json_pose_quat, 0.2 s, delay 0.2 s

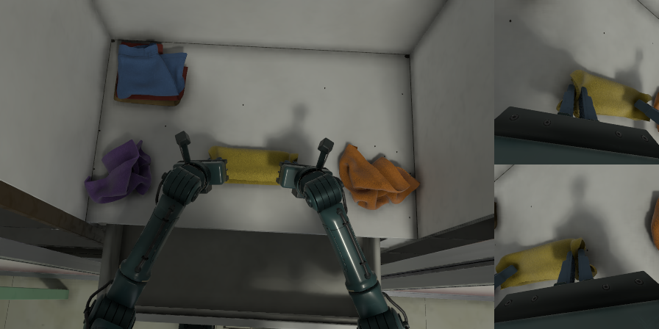R 546 -88 820, 48 23 -84, 0 -97 -26, 8. L 545 94 822, 48 -23 -84, 0 -96 26, 11. Base. Camera 237 15 1916, 27 0 -96, 5 -100 1
{"right": {"position": [0.546, -0.088, 0.820], "rotation": [0.127, -0.960, 0.034, -0.248], "gripper": 0.008}, "left": {"position": [0.545, 0.094, 0.822], "rotation": [0.129, 0.960, 0.033, 0.248], "gripper": 0.011}, "base": [0.000, 0.000, 0.000]}

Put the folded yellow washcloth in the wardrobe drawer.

{"right": {"position": [0.531, -0.090, 0.836], "rotation": [0.117, -0.960, 0.034, -0.253], "gripper": 0.004}, "left": {"position": [0.530, 0.096, 0.839], "rotation": [0.123, 0.959, 0.032, 0.255], "gripper": 0.006}}
